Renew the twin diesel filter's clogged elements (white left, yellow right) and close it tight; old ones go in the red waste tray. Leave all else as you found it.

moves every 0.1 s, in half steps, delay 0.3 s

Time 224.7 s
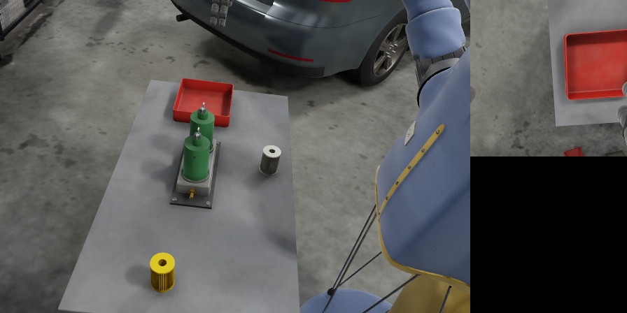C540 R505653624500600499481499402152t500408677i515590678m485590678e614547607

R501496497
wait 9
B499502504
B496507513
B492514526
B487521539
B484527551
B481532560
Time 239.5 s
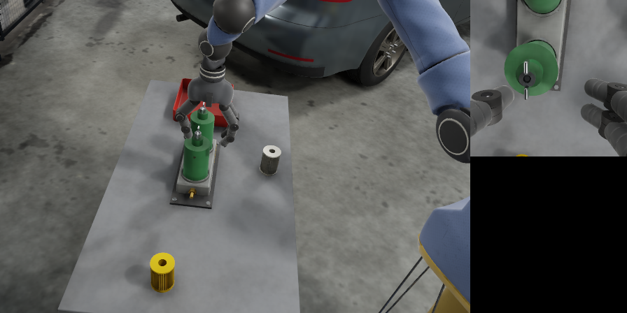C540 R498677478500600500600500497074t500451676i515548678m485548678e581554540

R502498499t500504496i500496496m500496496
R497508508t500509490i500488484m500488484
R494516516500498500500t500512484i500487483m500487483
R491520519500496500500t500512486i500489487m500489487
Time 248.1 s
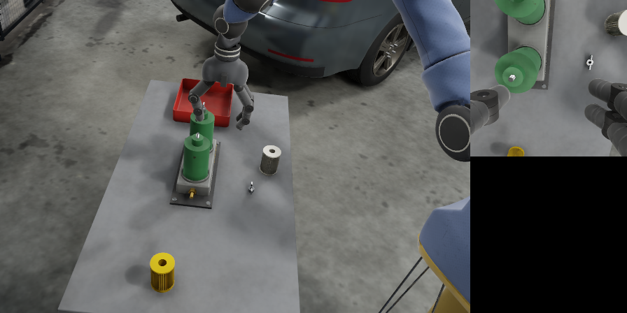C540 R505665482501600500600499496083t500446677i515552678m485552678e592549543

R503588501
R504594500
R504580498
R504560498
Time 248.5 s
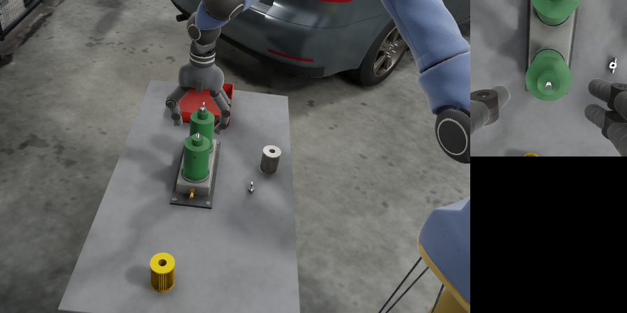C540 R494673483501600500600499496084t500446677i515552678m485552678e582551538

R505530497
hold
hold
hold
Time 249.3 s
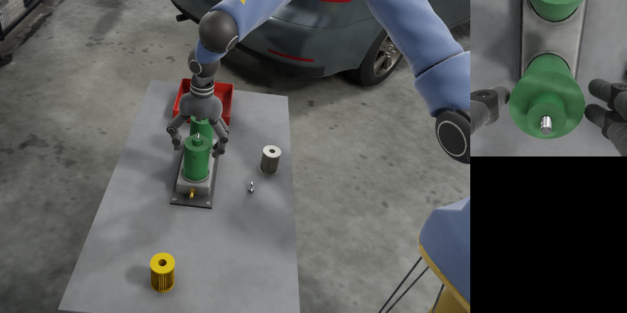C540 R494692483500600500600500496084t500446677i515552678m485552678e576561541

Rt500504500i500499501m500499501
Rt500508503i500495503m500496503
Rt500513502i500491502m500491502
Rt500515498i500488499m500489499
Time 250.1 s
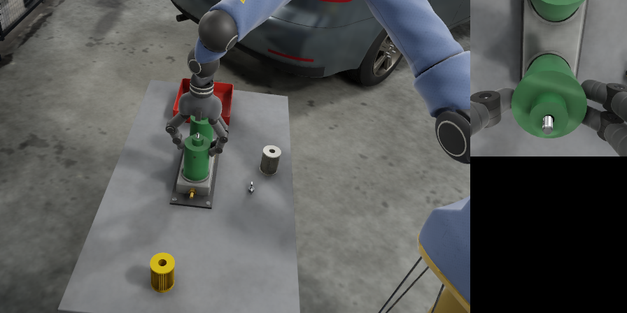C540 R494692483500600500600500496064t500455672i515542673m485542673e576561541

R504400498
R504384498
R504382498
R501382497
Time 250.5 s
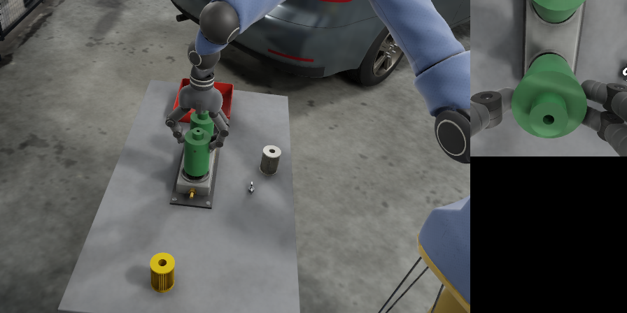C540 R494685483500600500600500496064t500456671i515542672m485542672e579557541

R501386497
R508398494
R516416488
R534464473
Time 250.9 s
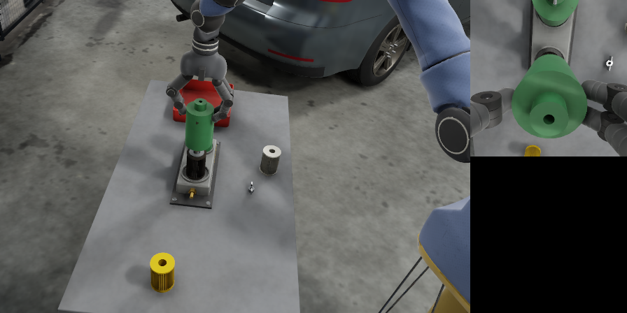C540 R494660483499600500600501496063t500456671i515542672m485542672e588546537

R548514460
R555556457
R555578457
R554586459
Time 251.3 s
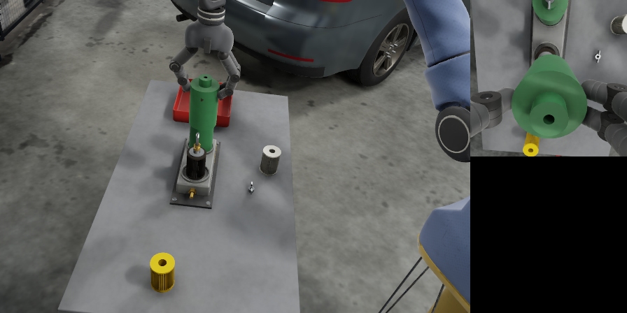C540 R498644480499600500600501496063t500456671i515542672m485542672e594538534

R552588460
R549590459
R547592463
R546592466
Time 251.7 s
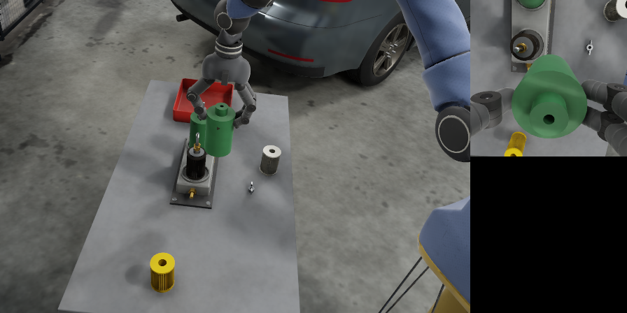C540 R509661471500600501600500496063t500456671i515542672m485542672e591545539

R546594466
R544594466
R541592470
R531570477
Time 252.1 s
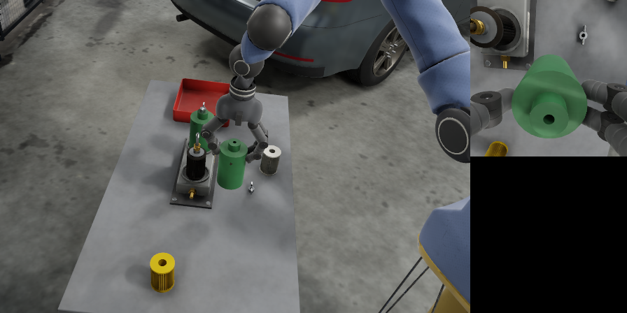C540 R519682464500600501600500496063t500456671i515542672m485542672e583553541

R520546486
R512522492
hold
hold
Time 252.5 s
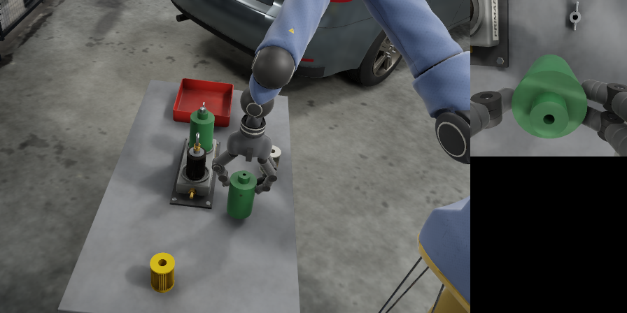C540 R527702458500600501600500496063t500456671i515542672m485542672e573561539

R502498499
hold
hold
R502496499
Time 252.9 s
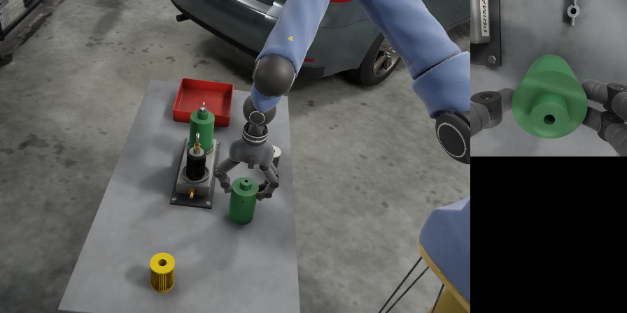C540 R528705457500600500600500496063t500456671i515542672m485542672e571563539

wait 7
Rt500510497i500492498m500492498
Rt500503500i500498500m500498500
Rt500499502i500501502m500501502
Rt500498504i500502504m500502504
Rt500497505i500503505m500503505
Rt500496504i500504504m500504504
Rt500495502i500505502m500505502
hold
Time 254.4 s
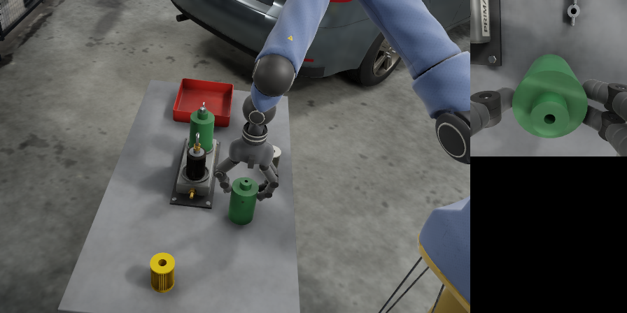C540 R528705457500600500600500496068t500454673i515545674m485544674e571563539

hold
hold
R502492499m500501500
R502466499
R502436499
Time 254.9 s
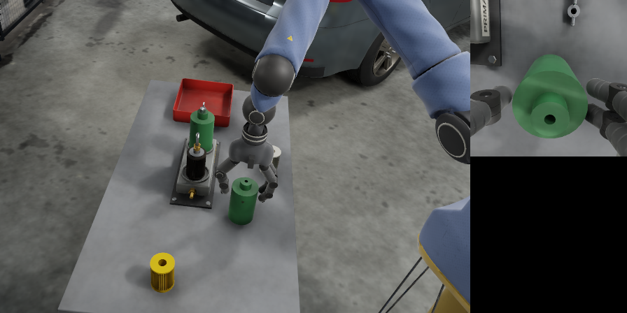C540 R528705457500600500600500496078t500449677i515550678m485549678e571563539

R500408500
R495396504
R477396517
R460408532
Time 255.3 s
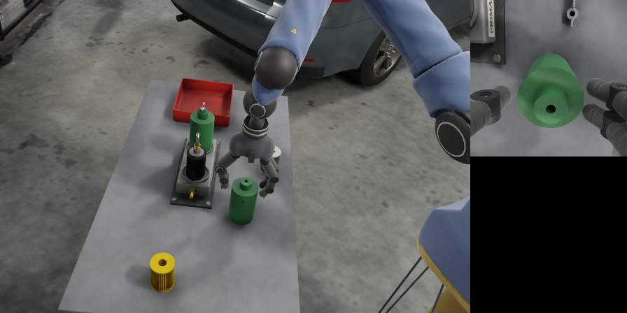C540 R528698457500600500600500496079t500448677i515550678m485550678e575560540

R443422544
R432436554
R424448560
R423464562
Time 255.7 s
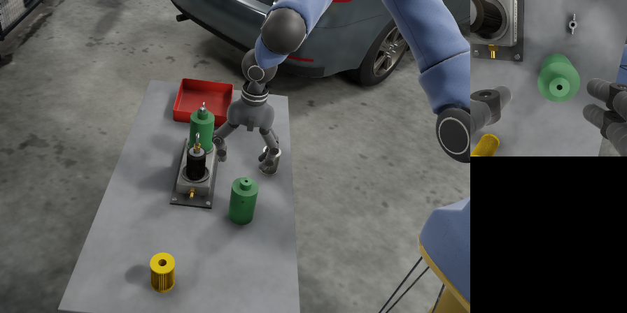C540 R523677461499600500600501496079t500448677i515550678m485550678e586552542

R420478566
R426496563
R450524543
R473550523
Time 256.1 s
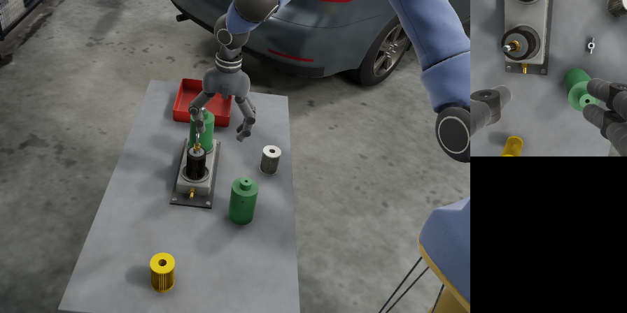C540 R507666473500600499600500496079t500448677i515550678m485550678e589548540

R493578508
R502594499
R504584498
R504560498
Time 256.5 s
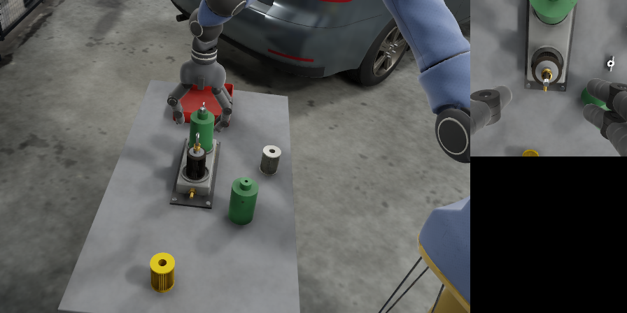C540 R494671483501600499600499496079t500448677i515550678m485550678e584551539

R504530498
hold
hold
hold
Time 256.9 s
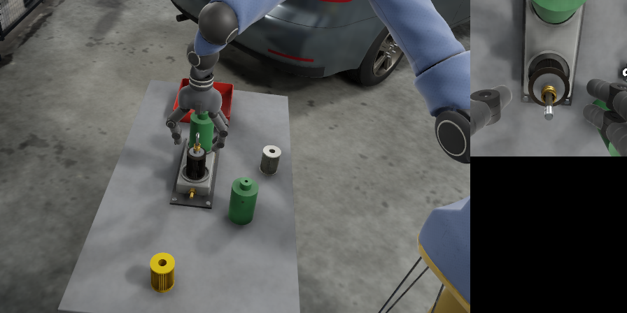C540 R494689483500600500600500496079t500448677i515550678m485550678e577559541

R504498498t500505498i500495498m500495498
R504502498t500511490i500488488m500488488
R504506498t500512487i500488487m500488487
R502508499t500512484i500488485m500488485
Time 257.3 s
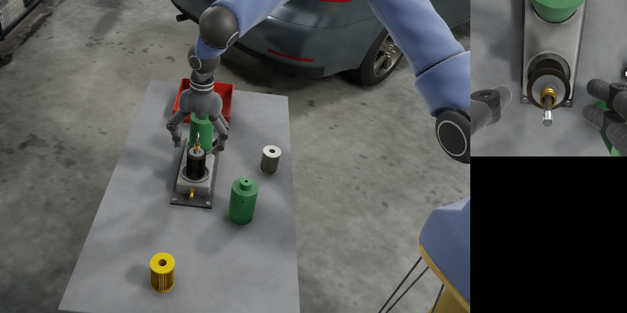C540 R494690483500600500600500496079t500448677i515550678m485550678e577560541

R502508499t500509492i500499499m500499499
R504508498t500502502i500500502m500500502
R504508498t500494505i500498497m500498497
R504508498t500500498i500497494m500497494
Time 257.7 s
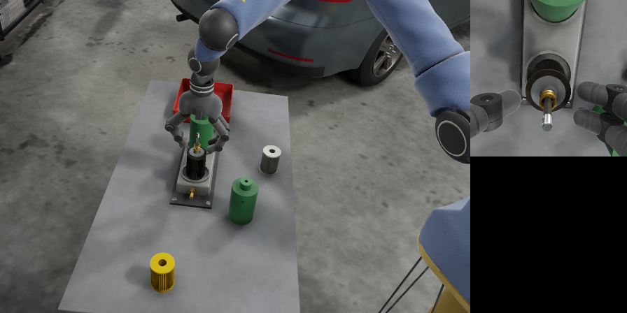C540 R494692483500600500600500496052t500462664i515536665m485536665e576560541

R502508499t500501494i500497495m500497495
R502508499t500504495i500497499m500497499
R502508499
R504506498i500498500m500498500
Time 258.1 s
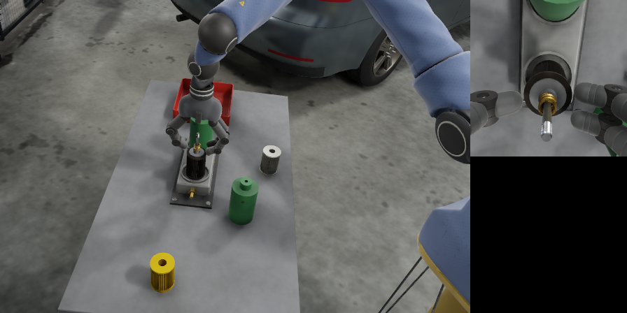C540 R494694483500600500600500496049t500462664i515533662m485533662e575562541

R504506498t500502500
R504508498
R502506499i500497499m500497499
R502496499i500500499m500500499
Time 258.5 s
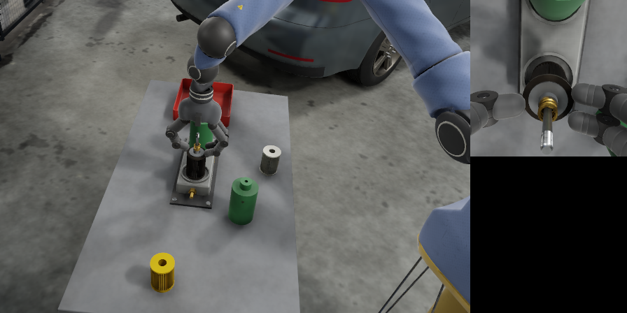C540 R494697483500600500600500496042t500466659i515531660m485531660e575563542

hold
Ri500501500
hold
Rm500500501
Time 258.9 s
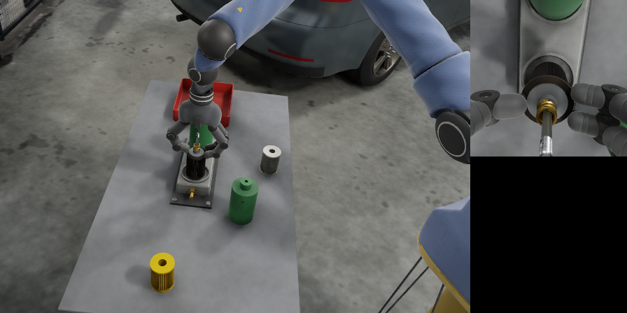C540 R494698483500600500600500496040t500468658i515530660m485530660e574563542

hold
Rt500501500
Rt500505500i500495500m500495500
hold
Rt500504500m500499500
Rt500499500i500500499m500499500
Rt500501499i500499499m500498499
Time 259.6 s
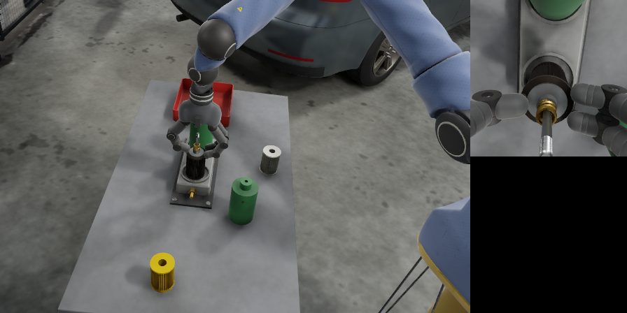C540 R494698483500600500600500496036t500470659i515529660m485529660e574563542

Rt500503498i500497499m500496498
hold
Ri500497499
Rt500505498i500497499m500496499
hold
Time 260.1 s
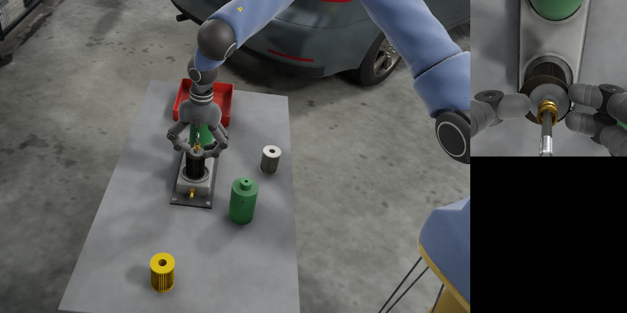C540 R494698483500600500600500496034t500471658i515527659m485528660e574563542

Rm500497500
R504498498i500497500
hold
R504488498
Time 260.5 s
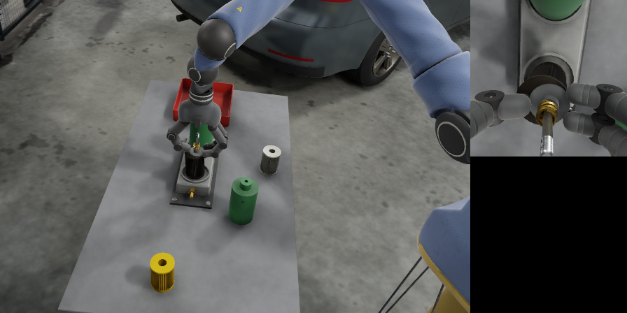C540 R494698483500600500600500496031t500472658i515526659m485526660e574563542

R504474498
R504460498t500506498i500496499m500496499
R504456498m500496499
R504458498
R504460498
R504460498
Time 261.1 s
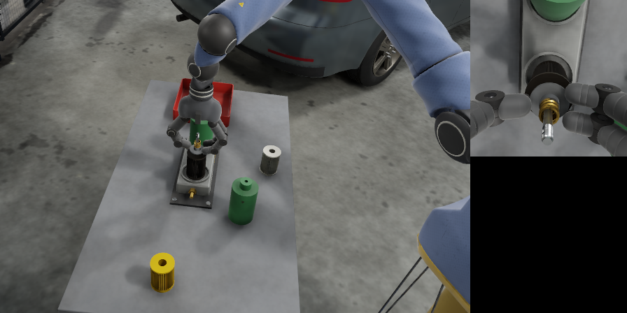C540 R494693483500600500600500496030t500472659i515524660m485525660e576561542

R504458498
R504454498
R504454498
R501452488
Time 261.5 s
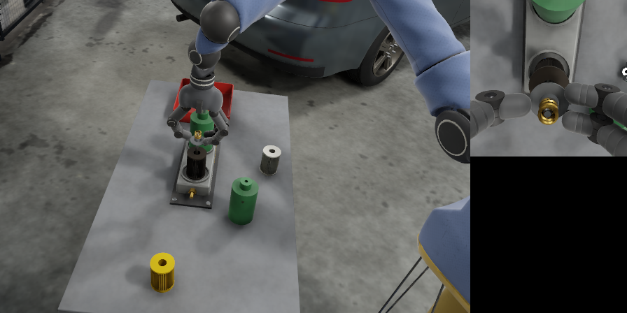C540 R494685483500600500600500496030t500472659i515524660m485525660e579557541

R500448471
R498470448
R500506423
R498538415
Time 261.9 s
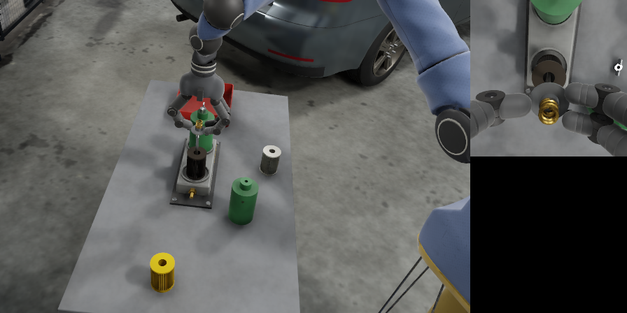C540 R494676482500600500600500496030t500472659i515524660m485525660e582553539

R497558418
R499572428
R501582436
R503586446
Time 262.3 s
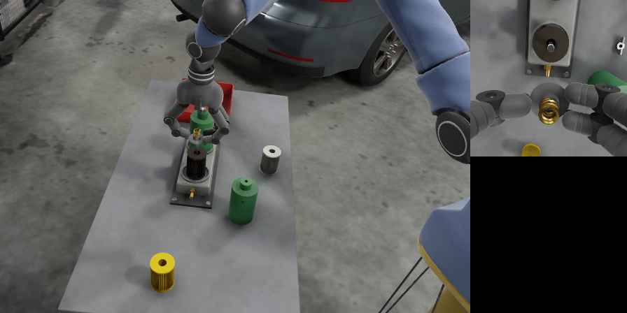C540 R494676468500600501600500496030t500472659i515524660m485525660e574550531

R502590453
R500594462496500502500
R502598471
R501600478
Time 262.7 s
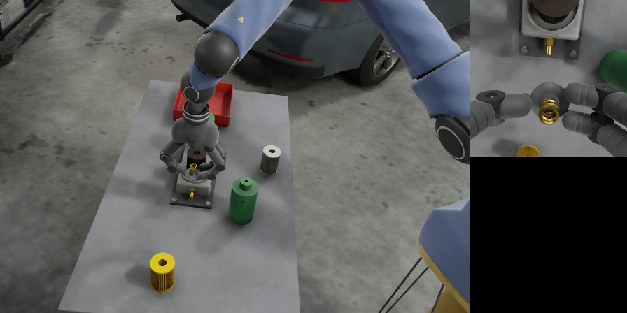C540 R493694454501600501600500496030t500472659i515524660m485525660e560554522

R501598484
R503584492
R504562498
R504532498
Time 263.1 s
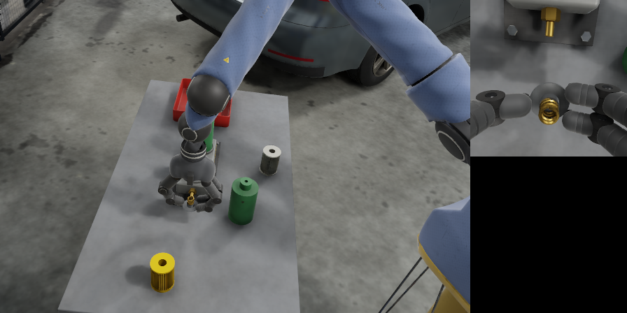C540 R493716446501600501600499496030t500472659i515524660m485525660e548564515

hold
R502500499
hold
hold
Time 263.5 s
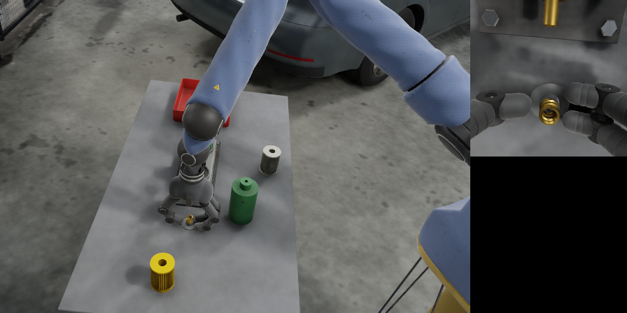C540 R493730445500600500600500496030t500472659i515525660m485525660e542571512

Rt500503499i500498499m500498499
R503498501t500499500i500500501m500500501
R503496501t500498500i500502500m500502500
Rt500496500i500503500m500503500
R502490499t500495500i500505500m500505500
R502480499i500505500m500505500
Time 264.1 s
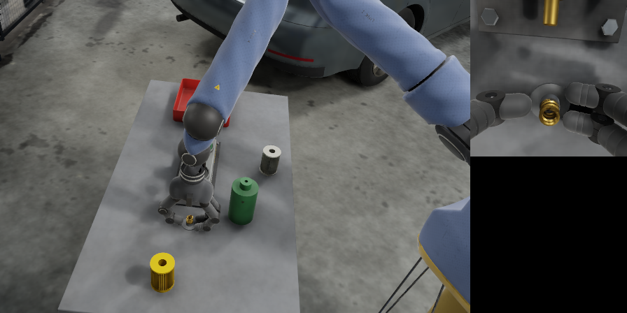C540 R493730445500600500600500496030t500472659i515525660m485525660e542571512

R504466498t500498500
R504452498
R502458499
hold
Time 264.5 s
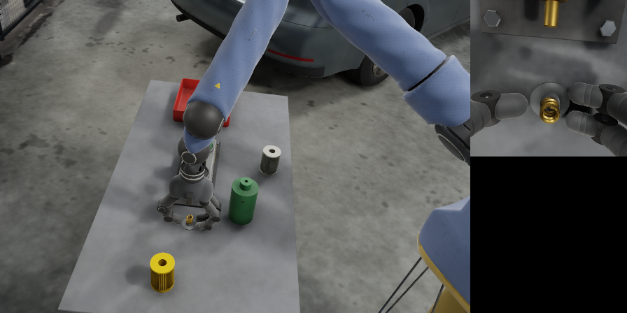C540 R493728445500600500600500496039t500468659i515529660m485529660e543570513

R502496499t500501500
hold
hold
R503478501t500495504i500508507m500508507
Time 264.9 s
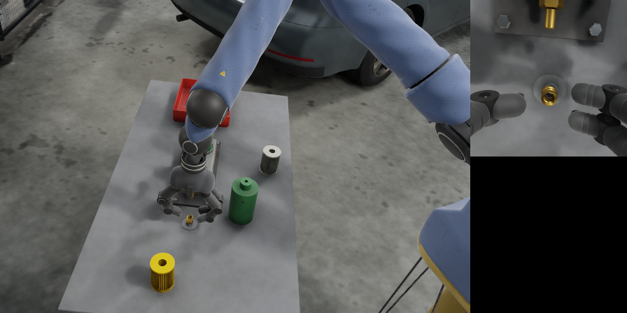C540 R493721445500600500600500496042t500467659i515531660m485531660e546567514

R503450505t500491510i500511512m500511512
R504422518t500490511e537476527
R504406533i500506506m500505506e549472539
R504400547t500496504i500502502
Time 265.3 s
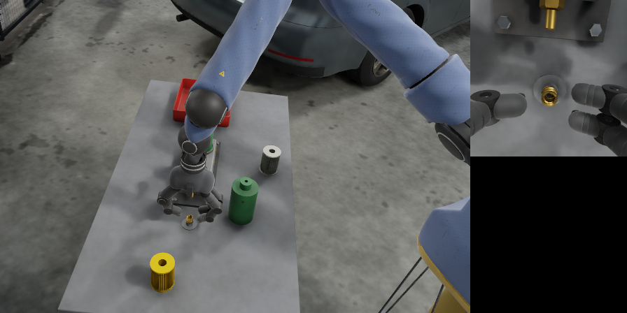C540 R493720446500600500600500496043t500467660i515532662m485533662e546566514

R504400551t500497502
R504404556t500499500
R503406558t500501499
R504406562
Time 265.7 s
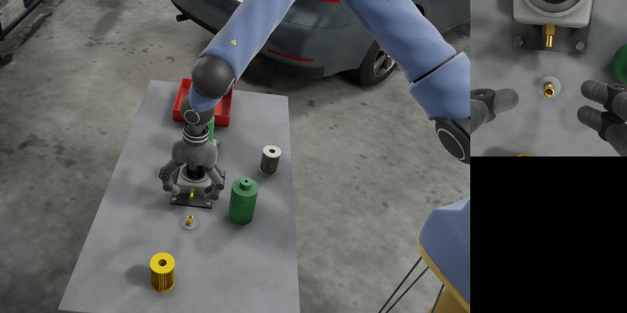C540 R493702452499600499600501496064t500457671i515543672m485543673e558559523

R506408565t500500499
R506416570t500499500
R505428573504498498500
R504464562
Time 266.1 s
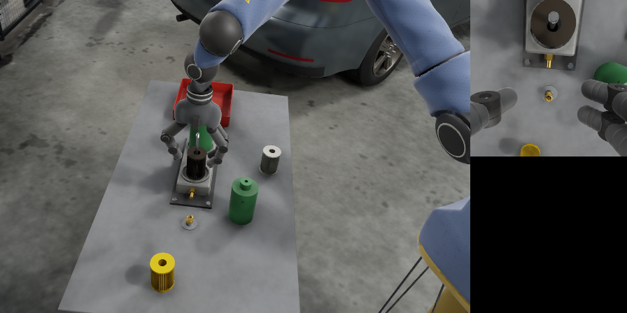C540 R493682465499600499600501496064t500456671i515543673m485543673e572553532

R502512543
R501558526
R502590510
R504604500
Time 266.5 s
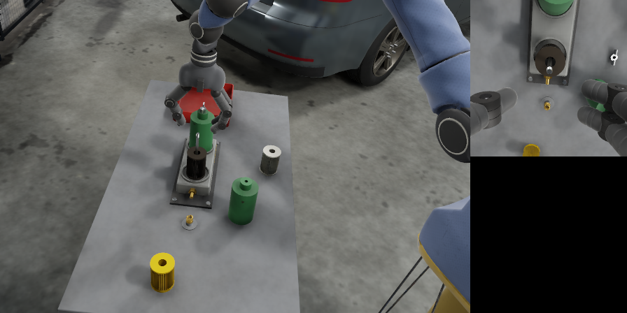C540 R494668479500600499600500497065t500455671i515543673m485543673e583549538

R504604498
R504592498
R504572498
R504542498
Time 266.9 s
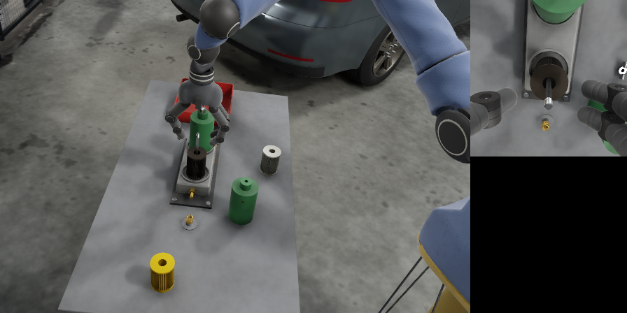C540 R494686483501600500600499497065t500455671i515543673m485543673e578557540

R504514498
hold
R504496498
Rt500501500i500499499m500499499
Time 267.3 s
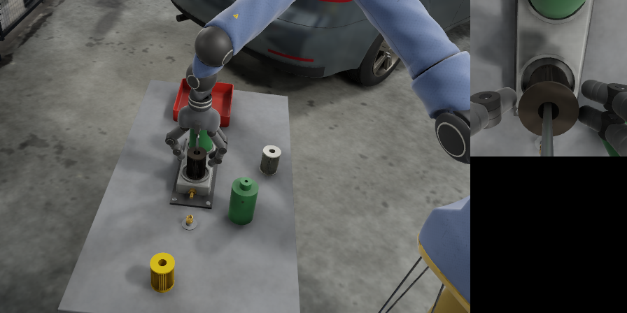C540 R494703483501600500600499497065t500455671i515543673m485543673e572565541

Rt500505494i500495493m500495493
Rt500506492
Ri500496493m500496493
Rt500502496i500496493m500496493
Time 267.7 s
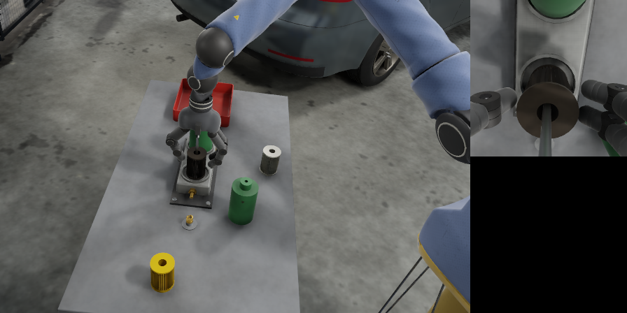C540 R494703483500600500600500497064t500456671i515542672m485542672e572566542

Rt500501498i500496494m500496494
Rt500501497i500496496m500496496
Rt500499502i500500499m500496498
Rt500500503i500499500m500499500
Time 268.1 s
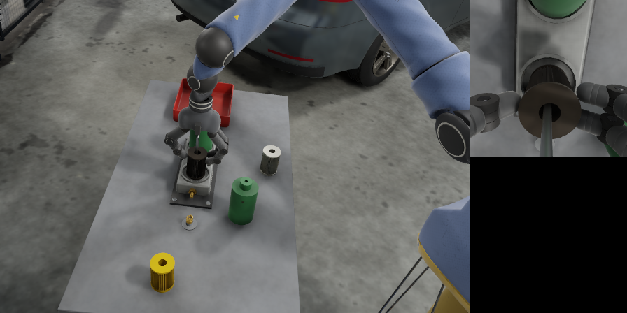C540 R494703483500600500600500497051t500462663i515536662m485535662e572566542

Rt500504503i500497500m500498500
Rt500509499i500495498m500497499
R502484499t500509498i500495498m500496499
R502464499t500509496i500492497m500493498
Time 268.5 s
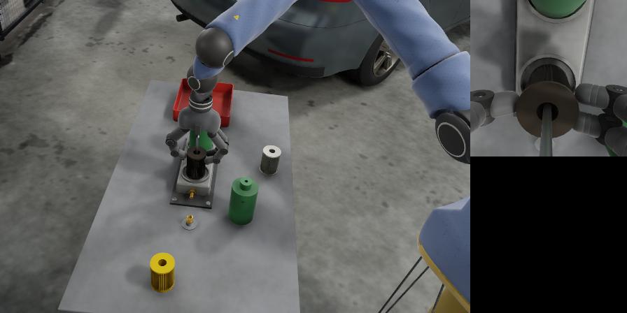C540 R494703483500600500600500497051t500460664i515534660m485533660e572566542

R504434498t500509493
R504406498i500492498
R504390498
R502386499
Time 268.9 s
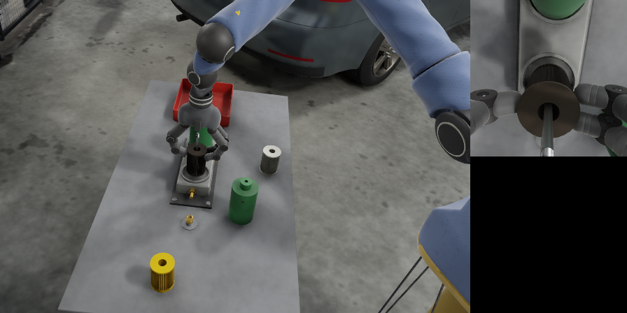C540 R494699483500600500600500497047t500463664i515533660m485532660e573564542

R499386498
R501386497
R503392505
R503404516
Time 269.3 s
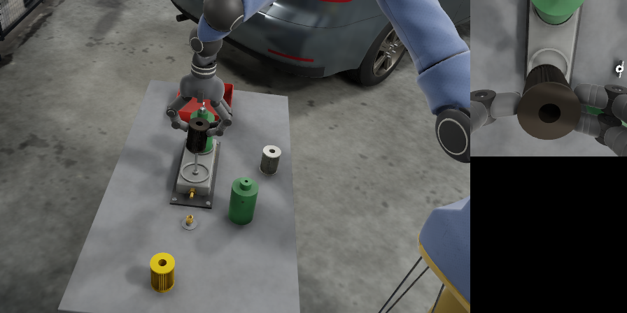C540 R494676483499600500600501497047t500463661i515533660m485532660e581554540

R503432540
R502458570
R502484594
R502500605e529490504
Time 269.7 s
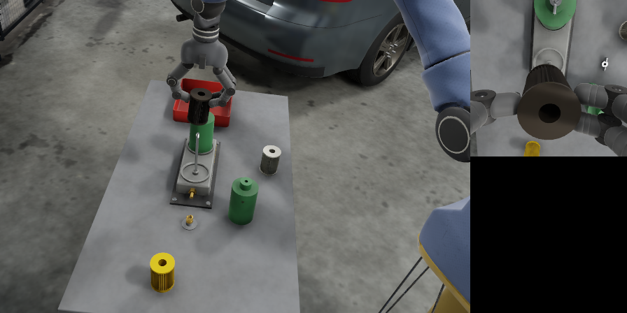C540 R494654486499600500600501497047t500463661i515533660m485532660e589544537

R504512608e524488500
R505514606
R505522606
R504528608
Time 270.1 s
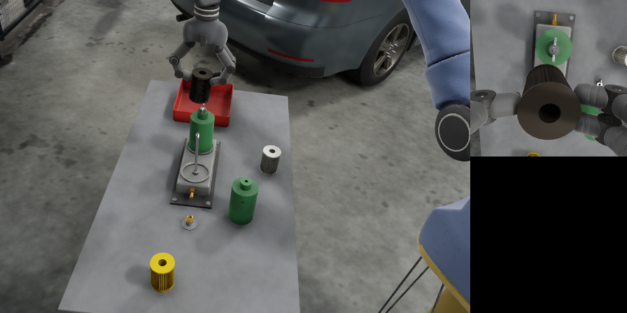C540 R494653507500600499600500497047t500463661i515533660m485532660e597542539

R503534607
R503534602
R503536602
R503538602504502500500
